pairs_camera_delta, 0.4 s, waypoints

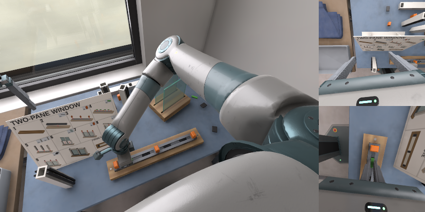R -148 256 741, 0 59 81, -37 -75 54, 11. L -495 27 515, 0 59 81, 86 -41 30, 128. Base. Head -30 54. Camera 809, 0 -59 -81

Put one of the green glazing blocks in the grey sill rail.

R: position x=+0 y=+0 z=+0 grip=+15 | L: position x=+0 y=+0 z=+0 rotation rx=+0.0 ry=-0.1 rz=+0.0 | base forward=+0 left=+0 turn_left=+0.0
